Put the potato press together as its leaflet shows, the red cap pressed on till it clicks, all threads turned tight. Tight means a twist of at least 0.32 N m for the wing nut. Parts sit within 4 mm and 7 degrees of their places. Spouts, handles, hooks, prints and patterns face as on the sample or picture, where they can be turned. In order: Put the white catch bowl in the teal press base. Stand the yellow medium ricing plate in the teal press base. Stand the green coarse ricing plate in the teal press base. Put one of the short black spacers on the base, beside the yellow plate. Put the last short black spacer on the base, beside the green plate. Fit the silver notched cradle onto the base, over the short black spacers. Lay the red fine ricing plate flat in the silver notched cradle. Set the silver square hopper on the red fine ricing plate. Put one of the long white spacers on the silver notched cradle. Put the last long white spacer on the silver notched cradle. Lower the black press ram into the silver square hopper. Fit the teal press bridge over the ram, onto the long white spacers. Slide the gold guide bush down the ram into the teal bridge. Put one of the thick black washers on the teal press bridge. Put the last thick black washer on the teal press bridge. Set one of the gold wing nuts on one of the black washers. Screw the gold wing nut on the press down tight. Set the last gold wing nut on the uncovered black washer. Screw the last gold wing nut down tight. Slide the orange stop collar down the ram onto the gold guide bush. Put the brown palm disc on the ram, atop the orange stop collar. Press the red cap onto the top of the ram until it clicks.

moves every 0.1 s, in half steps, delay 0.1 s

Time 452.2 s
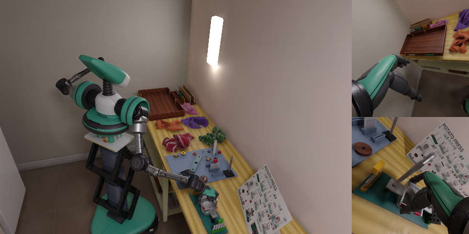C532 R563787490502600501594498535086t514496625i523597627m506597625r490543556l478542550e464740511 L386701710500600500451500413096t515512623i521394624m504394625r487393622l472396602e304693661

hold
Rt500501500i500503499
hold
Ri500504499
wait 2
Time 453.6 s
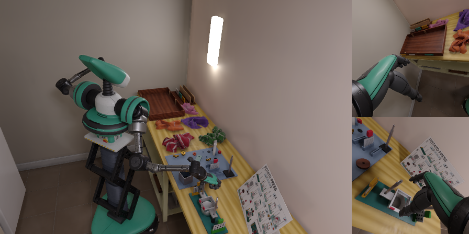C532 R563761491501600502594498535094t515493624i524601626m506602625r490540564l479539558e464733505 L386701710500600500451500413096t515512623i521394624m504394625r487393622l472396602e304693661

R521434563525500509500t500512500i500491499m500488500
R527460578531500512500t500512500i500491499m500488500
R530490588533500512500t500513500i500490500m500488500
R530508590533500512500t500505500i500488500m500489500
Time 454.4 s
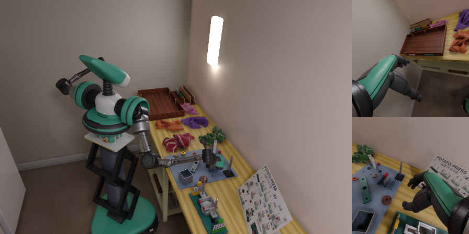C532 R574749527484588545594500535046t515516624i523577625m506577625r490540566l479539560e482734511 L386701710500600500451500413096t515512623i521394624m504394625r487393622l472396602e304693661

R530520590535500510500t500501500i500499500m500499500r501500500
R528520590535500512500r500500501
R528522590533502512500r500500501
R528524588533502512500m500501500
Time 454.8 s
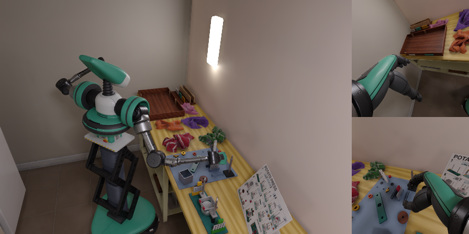C532 R580752547476572565594500534043t515518624i523576625m506575625r490540566l479539560e489738520 L387701710500600500451500413096t515512623i521394624m504394625r487393622l472396602e304693661

R526532588533500512500
R525540581531500510500
R521550565525502509500
R515556544517502506500
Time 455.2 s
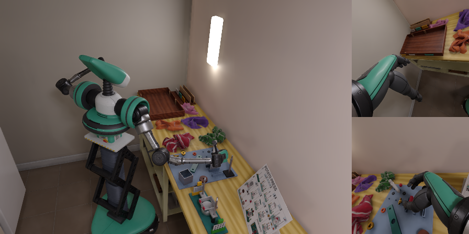C532 R585757564471555579594500534043t515517624i523576625m506576625r490540566l479539560e493740528 L386701710500600500451500413096t515512623i521394624m504394625r487393622l472396602e304693661

R507552523
R501542508
R498522500
R498508498500500500500
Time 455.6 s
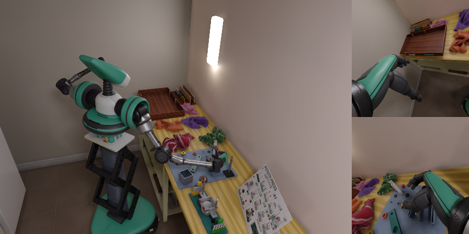C532 R587768571471547583594500534043t515517624i523576625m506576625r490540566l479539560e496742534 L387701710500600500451500413096t515512623i521394624m504394625r487393622l472396602e304693661

hold
hold
hold
R500518500
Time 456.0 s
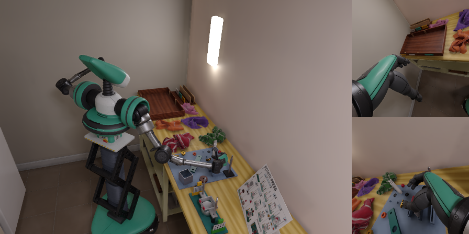C532 R587769570471547583594499534044t515517624i523576625m506576625r490540566l479539560e496742534 L386701710500600500451500413096t515512623i521394624m504394625r487393622l472396602e304693661

R502536498
R502542500
R502540500
R500538500500502502500
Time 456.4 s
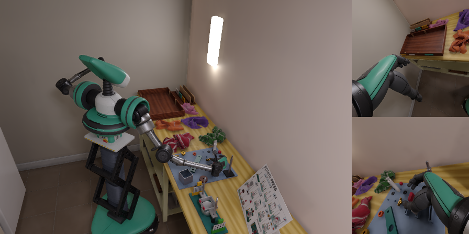C532 R587777570470547583594499534044t515517624i523576625m506576625r490540566l479539560e498741536 L387701710500600500451500413096t515512623i521394624m504394625r487393622l472396602e304693661

R500530500
R500516500500500500500
hold
hold
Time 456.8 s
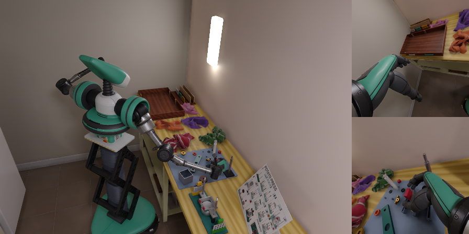C532 R587781570471547583594500533044t515517624i523576625m506576625r490540566l479539560e499740537 L387701710500600500451500413096t515512623i521394624m504394625r487393622l472396602e304693661

Rt500503500i500497500m500497500
Rt500505500i500495500m500495500
Rt500505500i500495500m500495500
Rt500505500i500495500m500495500
Rt500504500i500495500m500495500
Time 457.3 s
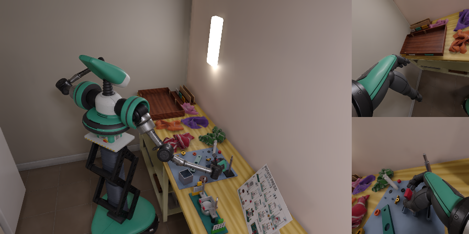C532 R587781570471547583594500533035t515521624i523571625m506571625r490540566l479539560e499740537 L386701710500600500451500413096t515512623i521394624m504394625r487393622l472396602e304693661

Rt500504500i500495500m500495500
Rt500504500i500495500m500495500
Rt500502500i500497500m500497500
Rt500507498i500497499m500497498r500500499
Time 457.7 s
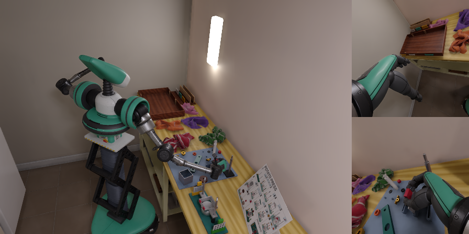C532 R587781570471547583594500533026t515525625i524566626m506566626r490540566l479539560e499740537 L387701710500600500451500413096t515512623i521394624m504394625r487393622l472396602e304693661

Rt501515496i499494498m500494497r500500497l500500498
Rt502521494i499491497m500491496l501500497
Rr500500497
Ri499490497m499490496r500500497l501501497
Rr500500497
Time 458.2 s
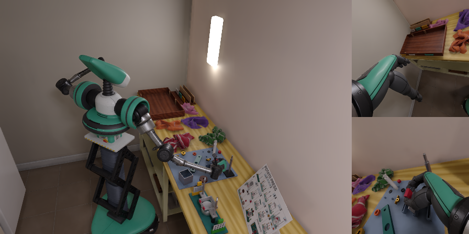C532 R587781570471547583594500533023t515527624i524565625m507565625r490540563l479539557e499740537 L387701710500600500451500413096t515512623i521394624m504394625r487393622l472396602e304693661

Rr500500497l500500498
R500496500m500491497r500500497l500500498
R500472500
R500444498t502520494r500501497l500501498
R497420492496496498500
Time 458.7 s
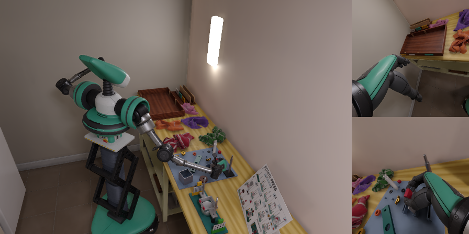C532 R587777570471547583594500533023t515527624i524565625m506565625r491540559l479540553e497741535 L387701710500600500451500413096t515512623i521394624m504394625r487393622l472396602e304693661

R492412483495492493500
R486430468489484489500r499501499l500501499
R481456454484478484500
R480472445480474482500
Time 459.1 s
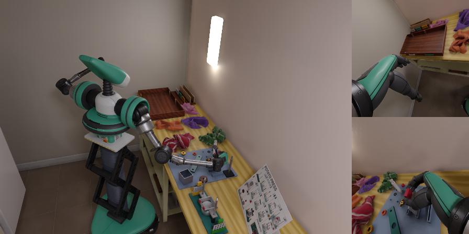C532 R585763566468553579592497539023t515527624i524565625m506565625r490541557l479541552e496740531 L386701710500600500451500413096t515512623i521394624m504394625r487393622l472396602e304693661

R480476445480472482500r500502499l500501499
R478476445480472482500
R478478447480472482500
R476478447480474482500
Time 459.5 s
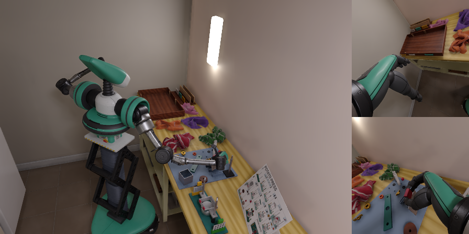C532 R580758552463570561580492559023t515527624i524565625m506565625r490543556l478542551e498733522 L387701710500600500451500413096t515512623i521394624m504394625r487393622l472396602e304693661

R476478447480474482500
R476478447482472480500
R476478445482472480500e495474469
R476478445484474480500e492476469
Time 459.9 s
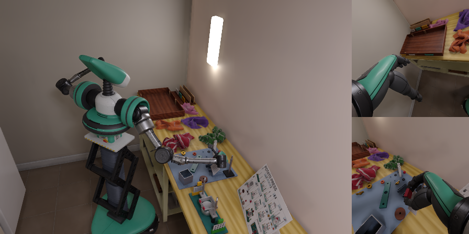C532 R575754540464583543566490575023t515527624i524565625m506565625r490543556l478542550e497728516 L387701710500600500451500413096t515512623i521394624m504394625r487393622l472396602e304693661

R474478445484474478500e489480471
R474478445485472476500e484476466
R472478444487472476500e480472463
R474478445489474477500e474470461
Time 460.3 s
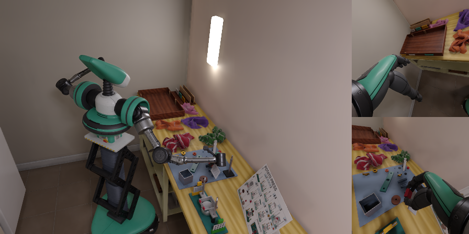C532 R570751529471591528550490586023t515527624i524565625m506565625r490543556l478542550e495724511 L387701710500600500451500413096t515512623i521394624m504394625r487393622l472396602e304693661

R472480442491474475500e474474465
R472480442491474475500e475484473
R472480442493474473500
R472482442495474473500
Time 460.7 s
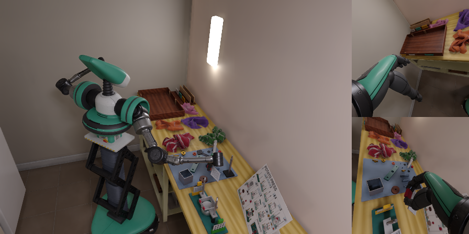C532 R565747517485597517531489594023t515527624i524565625m506565625r490543556l478542550e489719504 L387701709500600500451500413096t515512623i521394624m504394625r487393622l472396602e304693661

R472480442495474473500
R472482442497474473500
R472482442499474474500
R472482442499474474500
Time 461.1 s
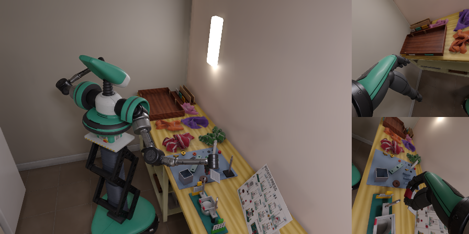C532 R559743502505599513507487599023t515527624i524565625m506565625r490543556l478542550e484718500 L387701710500600500451500413096t515512623i521394624m504394625r487393622l472396602e304693661

R472484442499474474500
R474488445499474474500e482480484
R474496445499474472500e478478481
R472512442497474471500e478480481
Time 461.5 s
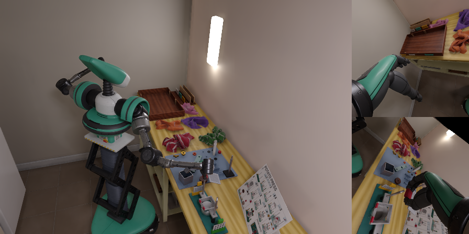C532 R554740490522596515486488598023t515527624i524565625m506565625r490543556l478542550e480714497 L387701710500600500451500413096t515512623i521394624m504394625r487393622l472396602e304693661

R474532443499474474500e481486490
R481564456498478480500t503520494i498490497m499490496e492498497
R487592470500486486500
R494604485499494492500
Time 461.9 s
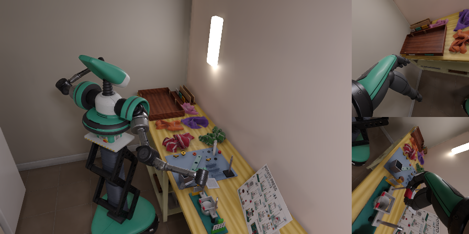C532 R550750480536591520468492594023t516527624i524565625m506565625r490543556l478542550e478714496 L386701709500600500451500413096t515512623i521394624m504394625r487393622l472396602e304692661

R498602496
R500588500
R500572500
R498556500
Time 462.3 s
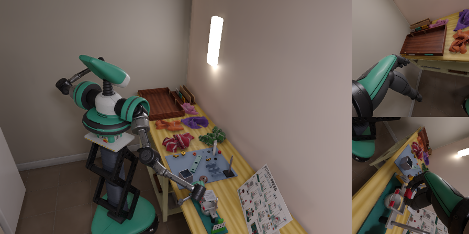C532 R549771479538590520466493594023t516527624i523565625m506565625r490543556l478542550e481718499 L387701710500600500451500413096t515512623i521394624m504394625r487393622l472396602e304693661

R500540500
R500520500
R500506500
hold
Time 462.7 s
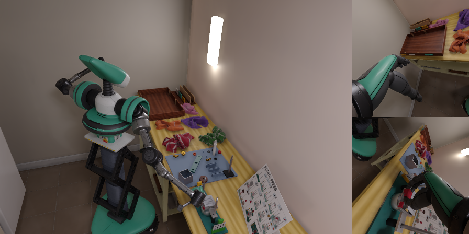C532 R549778479538590520466493594023t516527624i523565625m506565625r490543556l478542550e483719500 L387701709500600500451500413096t515512623i521394624m504394625r487393622l472396602e304692661

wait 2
Rt501520494
R500498500500498500500
R498502502500496498500
R498508502498494498500
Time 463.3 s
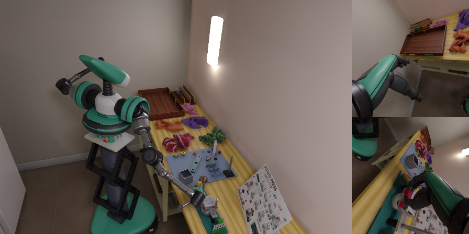C532 R549778479538590520466493594023t516527624i523565625m506565625r490543556l478542550e483718500 L387701710500600500451500413096t515512623i521394624m504394625r487393622l472396602e304692661

R498510502498492498500
R500510502
R500510502
R500506498t500520494
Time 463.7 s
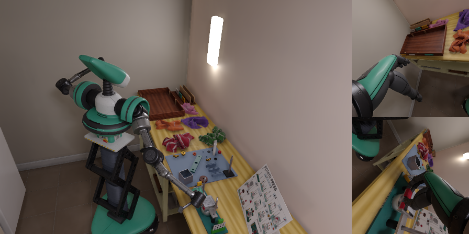C532 R549780479538590521462495592023t516527624i523565625m506565625r490543556l478542550e484718501 L386701710500600500451500413096t515512623i521394624m504394625r487393622l472396602e304692661

R501502494
R503502494
R506506499
R506508503498500498500
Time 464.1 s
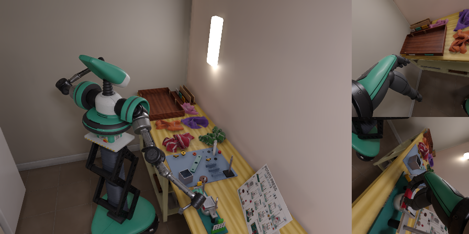C532 R549781478538590521462495592023t515527624i523565625m506565625r490543556l478542550e486717501 L386701710500600500451500413096t515512623i521394624m504394625r487393622l472396602e304692661

R504508504494500495500
R500508504495500493500
R498508502497500492500
R496510500499500492500
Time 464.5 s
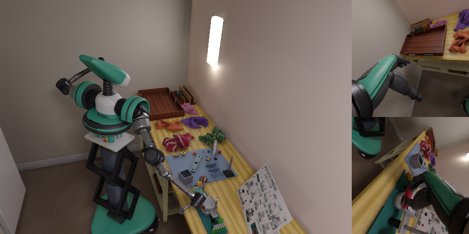C532 R550783479541589519462498592023t515527624i523565625m506565625r490543556l478542550e484719501 L387701710500600500451500413096t515512623i521394624m504394625r487393622l472396602e304693661

R498510500501500492500
R498512500503500492500
R498510500503500492500
R498510500503498492500
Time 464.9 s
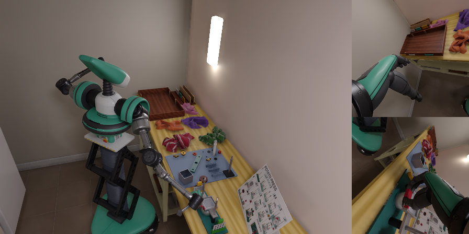C532 R550786479546587519462500592023t515527624i523565625m506565625r490543556l478542550e482722502 L387701710500600500451500413096t515512623i521394624m504394625r487393622l472396602e304692661

R498510502503498492500
R498510502501500494500
hold
R500500500500500498500
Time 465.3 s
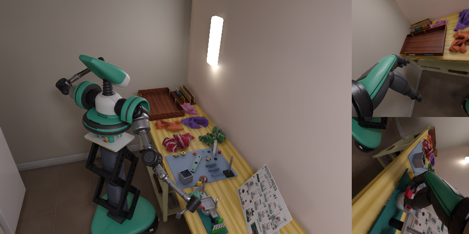C532 R550788479550584521461500592023t515527624i523565625m506565625r490543556l478542550e482723502 L387701709500600500451500413096t515512623i521394624m504394625r487393622l472396602e304693661

hold
hold
Rt500511497i500494499m500495498
Rt500501500i500499500m500499500
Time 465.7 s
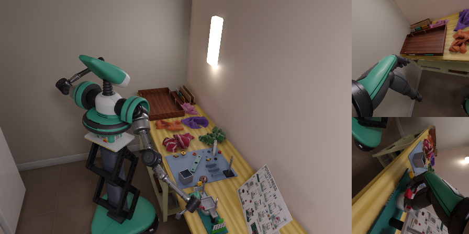C532 R550788479551584521461501592023t515527624i523565625m506565625r490543556l478542550e482723502 L387701710500600500451500413096t515512623i521394624m504394625r487393622l472396602e304692661

Rt500499500i500501500m500501500
Rt500499500i500502500m500502500
Rt500499500i500502500m500502500
Rt500498500i500503500m500503500
Rt500493500i500507500m500508500r500499502l500499501
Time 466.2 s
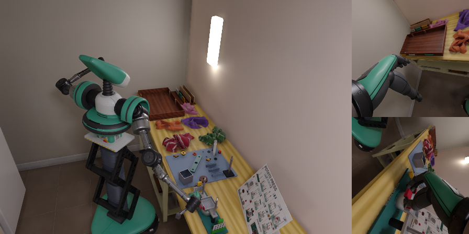C532 R550788479551584521461501592028t516524625i524568626m506567626r490543556l478542550e481723502 L386701710500600500451500413096t515512623i521394624m504394625r487393622l472396602e304692661

Rt500494500i500507500r500498506l501498505
Rr500499504l500498504
Rr500497504l501499506
Rr500498504
